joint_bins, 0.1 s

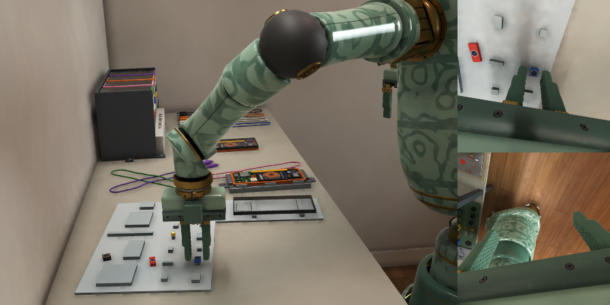R joints 102 61 -109 128 -126 91 -139, 379 -254 890, -1 0 -100, 0 -100 0, 110. L joints 75 103 -106 105 101 -59 -23, 254 572 791, 0 0 -100, -66 -75 0, 22. Torso joints 295. Base. Camera -504 1121 1285, 73 -61 -31, -65 -76 -3

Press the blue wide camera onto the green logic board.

128 128 128 128 128 128 128 255 128 127 128 127 128 129 127 51 128 128 128 128
